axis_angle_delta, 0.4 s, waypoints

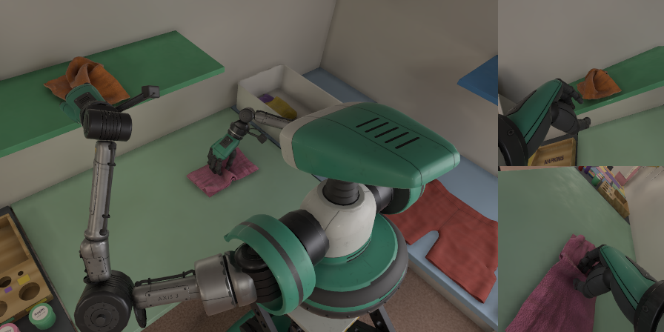R 540 -83 19, 0 1 -100, -2 100 1, 18, tips 16 33 123, 21 65 124, 4 67 125, -13 64 122, -28 66 110. L 517 309 470, 46 -22 -86, -89 -12 -45, 20, tips 15 -23 124, 15 -71 126, 6 -44 74, -10 -40 66, -21 -39 60. Base. Camera -160 515 1015, 48 -50 -72, -65 -76 9

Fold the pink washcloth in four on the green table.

right position: 0.0 -0.1 -0.2; rotation: -0.80 0.60 -0.06 0.2; gripper: 3.0; thumb: 0.0 -0.8 0.2; index: 0.0 0.2 0.2; middle: 0.0 0.0 0.0; ring: 0.0 0.4 0.0; little: 0.0 0.4 0.0
left position: 0.1 0.0 0.0; gripper: 2.0; thumb: 0.0 -0.1 0.0; index: -0.1 0.1 0.0; middle: 0.0 0.0 0.0; ring: 0.0 0.0 0.0; little: 0.0 0.0 0.1
base: 0.0 0.0 0.0
